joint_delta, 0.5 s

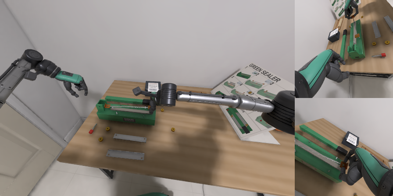R joints 84 52 -86 124 40 -77 93, 499 -101 107, 8 18 -98, 97 -22 4, 9, tips 16 30 107, 18 63 108, 7 45 63, -10 43 56, -22 42 51. L joints 76 33 -39 51 86 -93 -68, 622 263 144, -1 0 -100, -20 98 0, 14, tips 15 -26 124, 15 -67 125, 6 -43 74, -10 -40 66, -21 -39 59. Torso joints 231. Base. Head -10 33. Camera 149 -13 490, 74 -15 -66, -17 -98 3

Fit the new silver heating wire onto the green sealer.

R500498500498500500500491t500504498i501493497m500500501r500500500l500500500 L500500500497500500498499t500500500i500500500m500500500r500500499l501500500 B512526459 E500500
